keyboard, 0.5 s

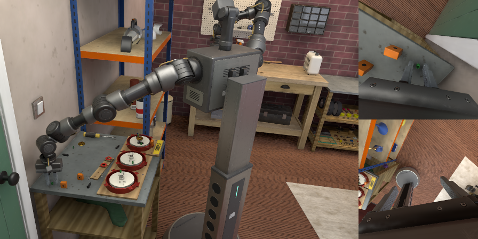R 281 497 1942, 0 100 0, 77 0 64, 110. L -545 933 1141, 1 100 0, -98 1 -19, 25. Base. Camera 949, 3 44 90, 100 -7 0

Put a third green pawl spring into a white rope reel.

L> x16
